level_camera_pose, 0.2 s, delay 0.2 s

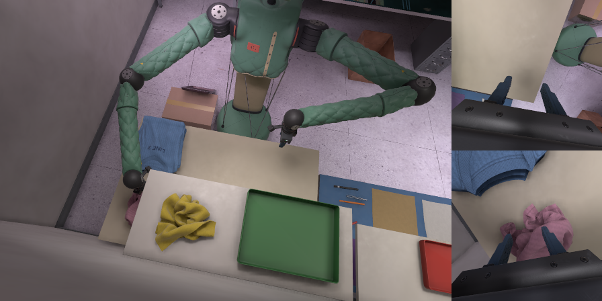R -386 1301 295, 0 100 0, 96 0 -27, 60. L 328 1112 517, 0 100 0, 16 0 99, 60. Camera 1434, 3 93 38, 100 -4 0
R404825324500600500596500473060 L582778379500600500516500599060

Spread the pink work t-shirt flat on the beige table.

R407838328500600500596500473039
